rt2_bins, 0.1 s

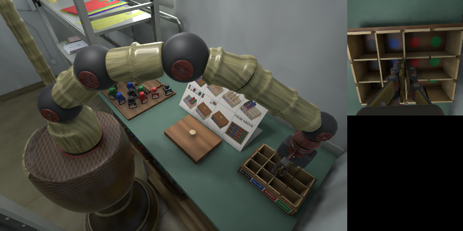R 713 -375 54, 0 0 -100, 34 -94 0, 2. Base. Camera 231 -543 715, 23 66 -72, 94 -35 -2

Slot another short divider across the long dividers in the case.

0 128 128 128 128 128 128 223 128 128 128
